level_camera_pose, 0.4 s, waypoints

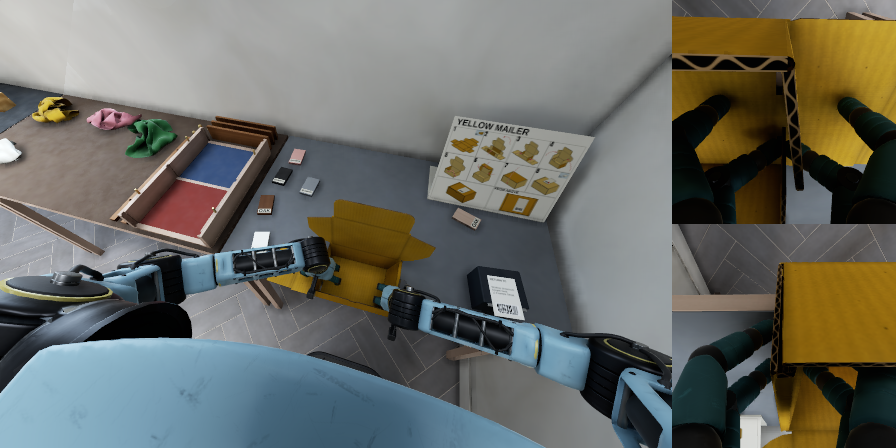R 167 705 209, 12 91 39, -96 1 27, 24, tips 18 -11 131, 19 29 132, -19 24 132, -19 -11 132. L -40 728 290, 5 98 19, -96 0 26, 82, tips 17 49 132, 19 -49 131, -19 -7 125, -19 7 125. Base. Camera 1548, 0 84 55, 100 0 0
R542676302512591539404501527024t500500500i500500500m500500500r500500500 L490682322505598519404500526082t500500500i500500500m500500500r500500500 B500500500

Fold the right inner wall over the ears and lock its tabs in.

R542676302512592539404501527000t500524486i500460480m500460478r500537475 L490684322505598520404500528081t500497501i500499501m500511495r500491496
